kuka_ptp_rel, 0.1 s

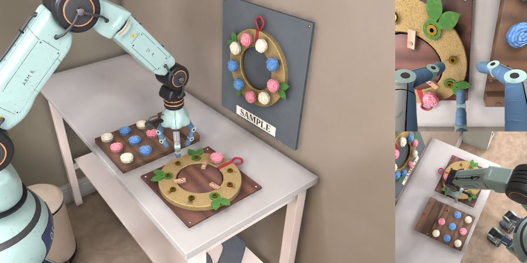R joints -19 30 103 -5 39 -58, 456 158 57, 1 0 -100, 18 98 0, 59, tips 0 -38 146, 33 19 146, -32 18 146. Torso joints 256. Base. Camera 253 -861 790, 22 81 -55, 96 -27 -2

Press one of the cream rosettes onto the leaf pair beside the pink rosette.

PTP_REL {A1 -1.70, A2 -1.63, A3 3.51, A4 -0.66, A5 -1.76, A6 2.32}
GRIP(59.4)
